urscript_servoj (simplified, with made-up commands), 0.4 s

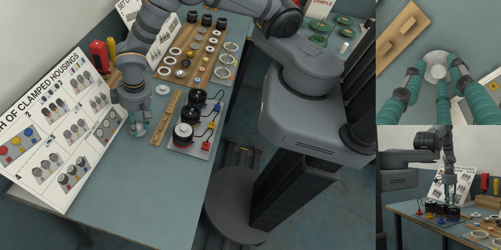R joints 37 -70 61 92 -8 32 26, 525 124 824, 0 0 -100, 1 100 0, 36. Torso joints 823. Base. Camera 275 607 1521, 10 -62 -78, -96 -27 10
servoj([0.6519, -1.2261, 1.0571, 1.6094, -0.1472, 0.5527, 0.4456])
rq_move(182)
set_torso([0.823])
set_base([0.000, 0.000, 0.0000])

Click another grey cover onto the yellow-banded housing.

servoj([0.6500, -1.2245, 1.0634, 1.6056, -0.1467, 0.5487, 0.4467])
rq_move(228)
